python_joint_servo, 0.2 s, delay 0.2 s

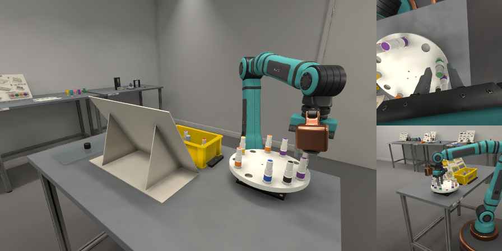R joints -31 -21 118 0 84 39, 383 193 117, 0 0 -100, 14 99 0, 36. Camera 1023 133 386, -83 -46 -31, -49 87 0
arm.servo_j([-0.541, -0.372, 2.061, -0.001, 1.458, 0.677])
arm.gripper.move(0.036)

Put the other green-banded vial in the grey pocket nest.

arm.servo_j([-0.544, -0.374, 2.050, -0.005, 1.465, 0.681])
arm.gripper.move(0.000)
